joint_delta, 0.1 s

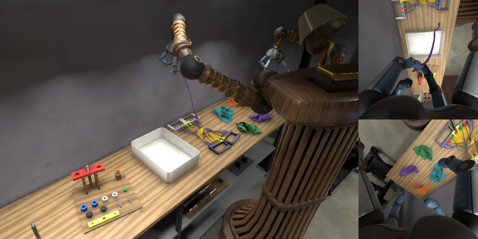R joints 47 107 -70 113 113 -100 43, 570 -153 526, 0 0 -100, 88 47 0, 163, tips 0 -148 155, 79 1 179, 0 35 132, -80 0 179. L joints 91 116 -72 95 118 -104 80, 512 598 617, 0 0 -100, -36 -93 0, 163, tips 0 149 155, 3 -1 171, 0 -34 132, -23 1 182. Torso joints 400. Base. Camera -857 1007 1170, 80 -26 -54, -28 -96 5

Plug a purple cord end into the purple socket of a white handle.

R499501500500500500501499t500500500i501501500m500500500r500500500 L500500500499500499499500t500500500i491501494m500501500r520500490 B517469500
